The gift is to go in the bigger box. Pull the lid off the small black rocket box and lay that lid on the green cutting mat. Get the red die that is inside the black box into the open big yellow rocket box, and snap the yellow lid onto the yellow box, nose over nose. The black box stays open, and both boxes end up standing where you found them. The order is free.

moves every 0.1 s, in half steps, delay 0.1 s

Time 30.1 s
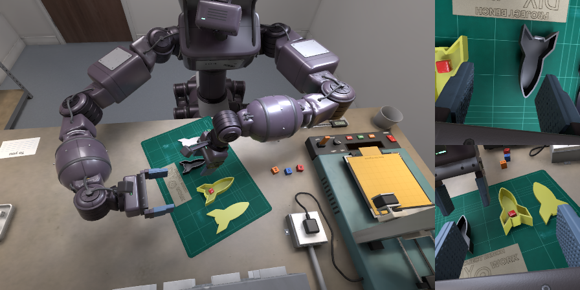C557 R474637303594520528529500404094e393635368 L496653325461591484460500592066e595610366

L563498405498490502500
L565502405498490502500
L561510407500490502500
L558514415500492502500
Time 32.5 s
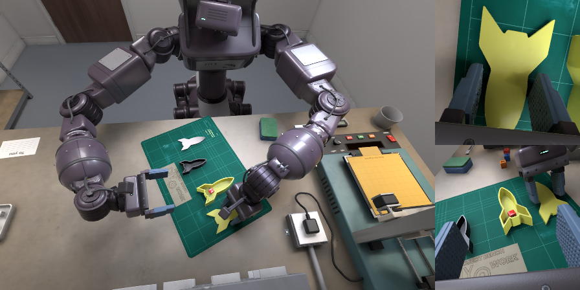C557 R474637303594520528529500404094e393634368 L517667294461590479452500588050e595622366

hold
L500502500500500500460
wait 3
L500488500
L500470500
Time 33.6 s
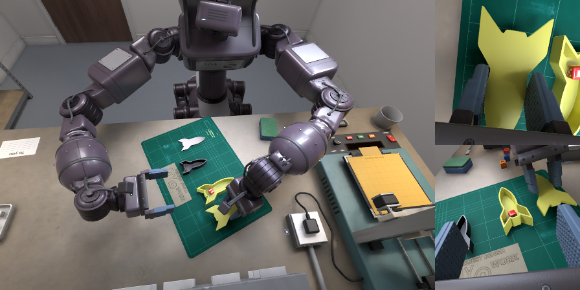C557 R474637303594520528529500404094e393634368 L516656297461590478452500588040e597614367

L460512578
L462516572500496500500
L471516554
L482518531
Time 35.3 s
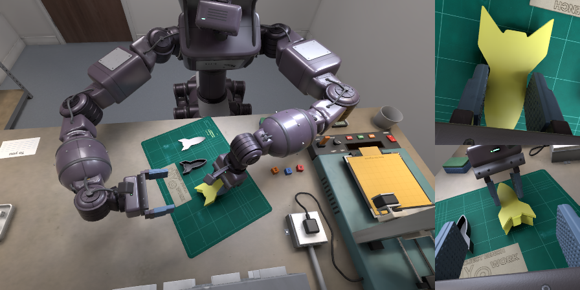C557 R474637303594520528529500404094e393634368 L507660314462590478449500586040e599615368

L500496500493500512500
L500502500496502508500
L502506500
L502504502500500502500
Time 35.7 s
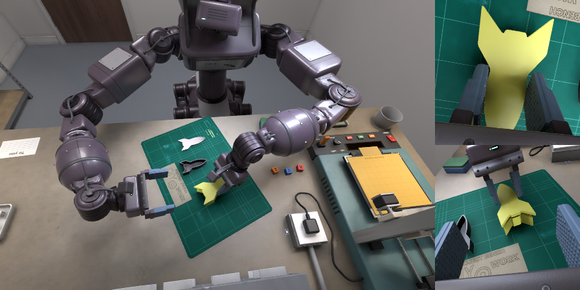C557 R474637303594520528529500404094e393634368 L506659314456586474450500586040e602616369

L504500504
L504500504
L504502502502500496500
L502506500504500494500
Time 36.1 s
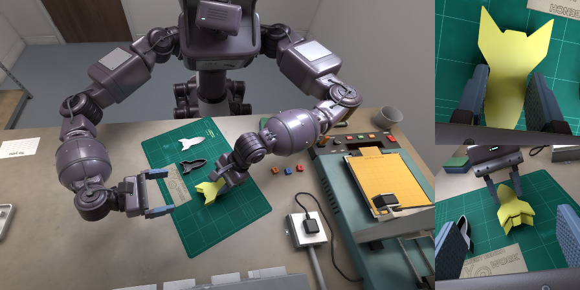C557 R474637303594520528529500404094e393634368 L507659315455585474450500586040e603617369

L500506500504500492500
L500506500504500492500
L498506500504500494500
L498506498504500494500
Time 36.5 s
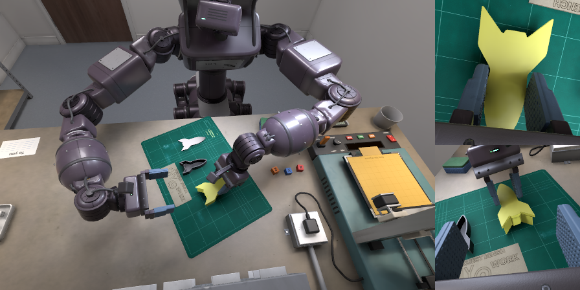C557 R474637303594520528529500404094e393634368 L507660315460588477450500586040e601616368

L498510500
L500516500
L500520500
L498524498
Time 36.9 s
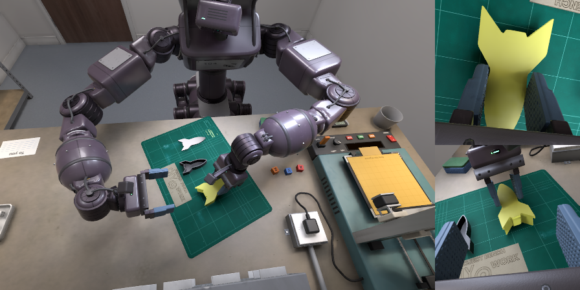C557 R474637303594520528529500404094e393634368 L507661315461589477450500586040e600616368

L498524498
hold
L500514500
L500506500
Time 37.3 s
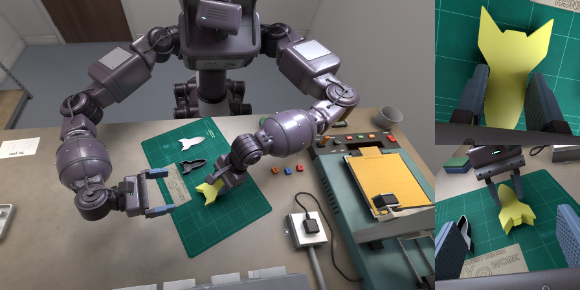C557 R474637303594520528529500404094e393634368 L507661315461589477450500587040e600616368

L500500500
L500494500
hold
hold
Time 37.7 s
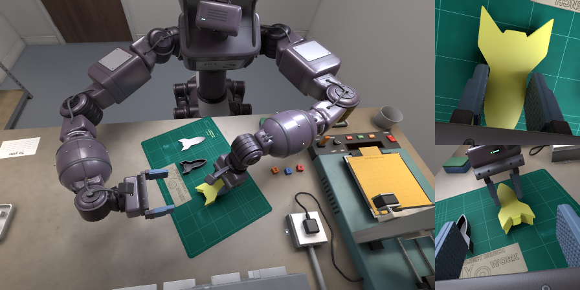C557 R474637303594520528529500404094e393634368 L507660314462590478450500586040e600616368

hold
hold
hold
L500504500
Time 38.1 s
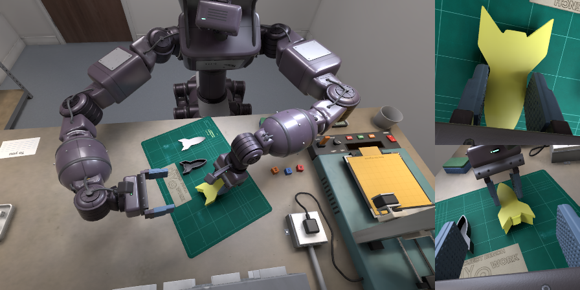C557 R474637303594520528529500404094e393634368 L507660315462590478450500586040e600615368

L500506500500500500516
L500508500
hold
hold
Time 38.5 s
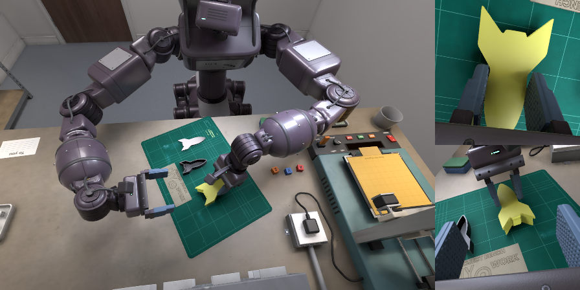C557 R474637303594520528529500404094e393634368 L507661314462590478450500587040e600616368

hold
hold
L500498500500500500524
L500484500
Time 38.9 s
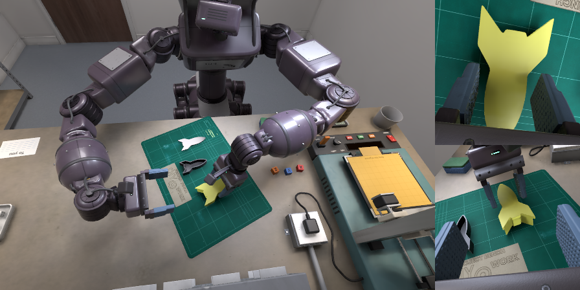C557 R474637303594520528529500404094e393634368 L507661314462590478450500586063e600616368

L500464502
L506436508e508460506
L517416517
L534408530
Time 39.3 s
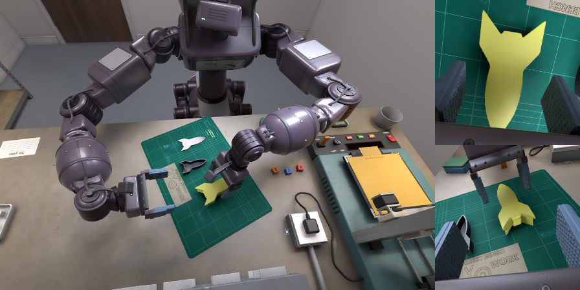C557 R474637303594520528529500404094e393634368 L508652315462590477450500586080e602609369

L542414540
L538434536
L525456525
L513482513502500500500
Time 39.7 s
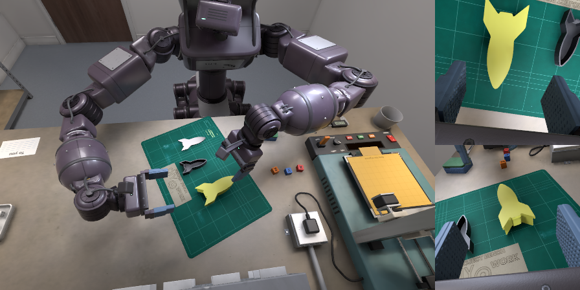C557 R474637303594520528529500404094e393634368 L515636322462589477450500586080e609602374

L504494504
hold
hold
L500500500
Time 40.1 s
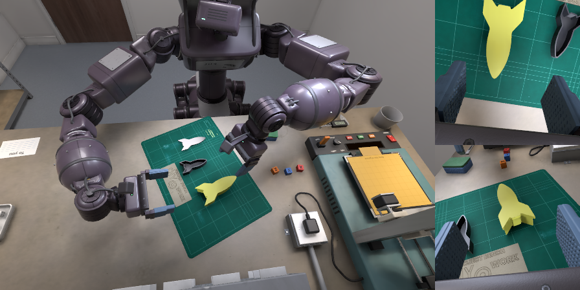C557 R474637303594520528529500404094e393634368 L516635323461590478450500586080e610602374

hold
hold
hold
hold
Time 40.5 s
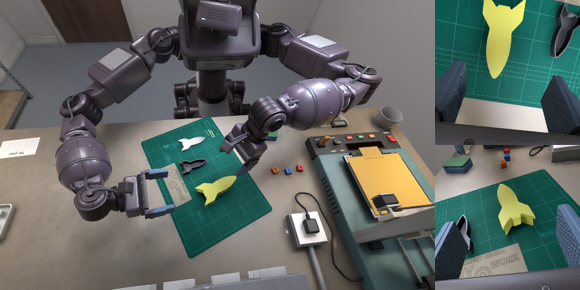C557 R474637303594520528529500404094e393634368 L516635323462590478450500586080e610602374

hold
hold
hold
hold
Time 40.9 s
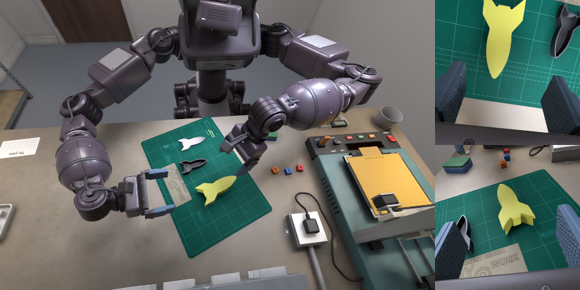C557 R474637303594520528529500404094e393634368 L516635323462590478450500586080e610602374

done
